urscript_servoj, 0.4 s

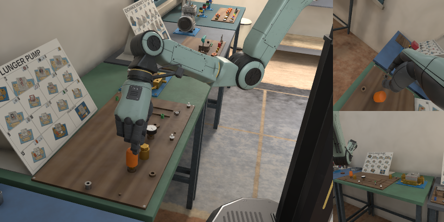R joints -23 21 94 29 -90 -47, 553 326 936, 0 0 -100, 22 98 0, 13, tips 20 33 148, 20 78 150, 9 54 76, -13 51 67. Torso joints 710. Base. Camera 496 1088 1458, -1 -88 -48, -100 -1 6
servoj([-0.4095, 0.3615, 1.6374, 0.5081, -1.5752, -0.8272])
rq_move(226)
set_thumb([0.020, 0.033, 0.148])
set_index([0.020, 0.078, 0.150])
set_middle([0.009, 0.054, 0.076])
set_ring([-0.013, 0.051, 0.067])
set_torso([0.710])
set_base([0.000, 0.000, 0.0000])

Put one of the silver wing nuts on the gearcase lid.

servoj([-0.2028, 0.2498, 1.8293, 0.5183, -1.6634, -0.7998])
rq_move(255)
set_thumb([0.021, 0.044, 0.146])
set_index([0.022, 0.068, 0.147])
set_base([0.000, 0.000, 0.0001])
